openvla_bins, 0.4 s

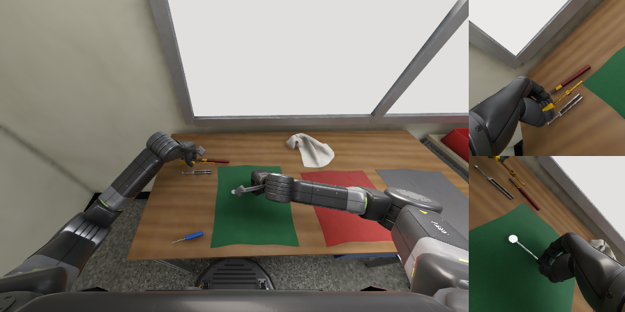R 87 136 631, 0 66 75, -16 -74 65, 9, tips 16 33 124, 21 57 126, 4 56 125, -12 54 122, -27 52 109. L -180 24 669, 0 66 76, -10 75 -65, 9, tips 15 -33 124, 21 -57 126, 4 -56 125, -12 -53 122, -27 -53 109. Base. Head 0 49. Camera 1445, 0 -65 -76

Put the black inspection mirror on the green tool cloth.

128 129 129 128 128 128 0 128 128 128 128 128 128 128 128 128 128 128 128 128 128 128 128 128 128 128 129 129 0 128 128 128 128 128 128 128 128 128 128 128 128 128 128 128 128 128 128 128 128
